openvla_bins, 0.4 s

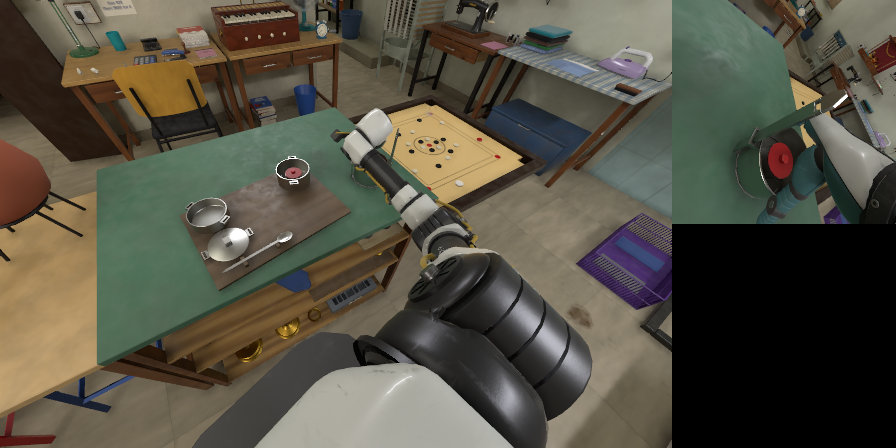R 112 -210 828, 13 59 80, 5 -81 59, 96, tips 15 -31 111, 21 125 111, 4 125 113, -13 126 109, -30 121 88. Base. Camera 586, 3 -61 -79

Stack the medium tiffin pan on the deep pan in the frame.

116 100 88 128 113 109 255 128 128 128 128 128 129 128 128 128 128 128 128 128 128 128 128 128 128
